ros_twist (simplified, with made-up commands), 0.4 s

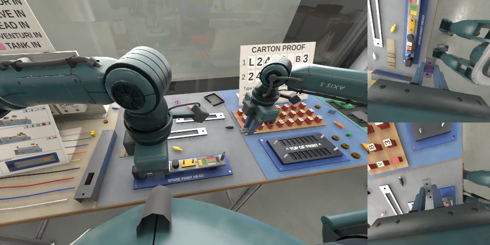R 419 -289 926, 0 0 -100, -100 -2 0, 17. L 271 21 1007, 0 2 -100, -100 0 0, 23. Base. Head -8 45. Camera 110 -12 1300, 70 -10 -71, -14 -99 0

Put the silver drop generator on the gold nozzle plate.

right_twist: {linear: {x: 0.000, y: 0.000, z: 0.000}, angular: {x: 0.00, y: 0.00, z: 0.00}}
right_gripper: {position: 0.000}
left_twist: {linear: {x: 0.087, y: -0.124, z: -0.095}, angular: {x: 0.00, y: 0.00, z: 0.00}}
left_gripper: {position: 0.000}
cmd_vel: {linear: {x: 0.000, y: 0.000}, angular: {z: 0.000}}
head: {pan: 0.00, tilt: 0.00}
